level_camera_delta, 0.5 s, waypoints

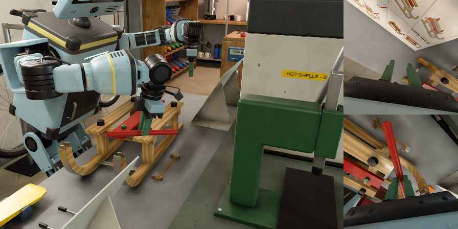R -86 417 901, -22 97 11, 43 20 -88, 16. L 96 382 1484, -1 100 0, -4 0 -100, 33. Base. Camera 1436, 0 38 93, 100 -1 0

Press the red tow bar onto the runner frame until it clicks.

R392462452483564486484 L500500500 B500500500
